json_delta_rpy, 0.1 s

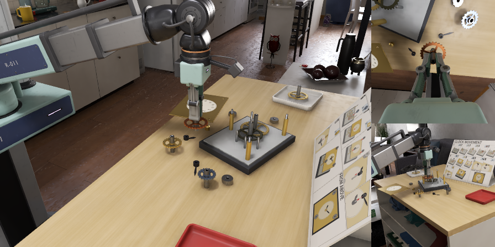R 682 145 138, 0 0 -100, 18 -98 0, 11. Base. Camera 996 -443 489, -44 75 -50, 87 50 -1

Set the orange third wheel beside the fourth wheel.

{"arm": {"position": {"x": -12.3, "y": -14.9, "z": -8.0}, "grip": 0.00}}
